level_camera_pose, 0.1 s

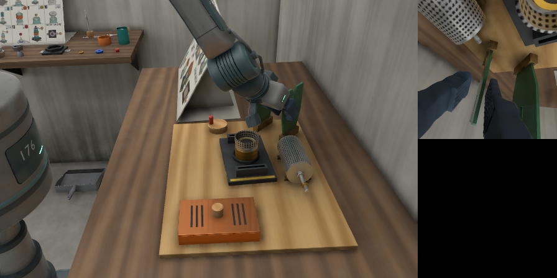R 161 408 746, 50 67 54, -73 0 68, 25. Base. Camera 1362, -2 55 84, 100 4 0
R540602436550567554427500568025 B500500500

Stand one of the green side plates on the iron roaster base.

R545607441550567555426500568022
